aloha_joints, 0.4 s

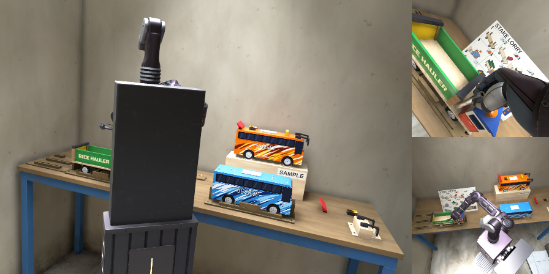R joints 102 4 -126 91 63 -70 121, 547 19 950, 3 -1 -100, 92 -38 3, 6, tips 13 28 104, 20 46 105, 5 48 105, -8 35 48, -18 34 44. Torso joints 711. Base. Camera -923 189 1358, 90 -37 -20, -36 -93 11
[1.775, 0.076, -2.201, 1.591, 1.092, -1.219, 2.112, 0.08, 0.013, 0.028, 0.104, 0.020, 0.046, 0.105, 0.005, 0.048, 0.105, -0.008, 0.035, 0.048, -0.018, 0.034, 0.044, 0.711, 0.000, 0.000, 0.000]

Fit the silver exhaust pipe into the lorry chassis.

[1.776, 0.076, -2.201, 1.590, 1.093, -1.220, 2.111, 0.20, 0.013, 0.021, 0.104, 0.020, 0.055, 0.106, 0.005, 0.055, 0.105, -0.008, 0.035, 0.049, -0.018, 0.034, 0.044, 0.711, 0.000, 0.000, 0.000]
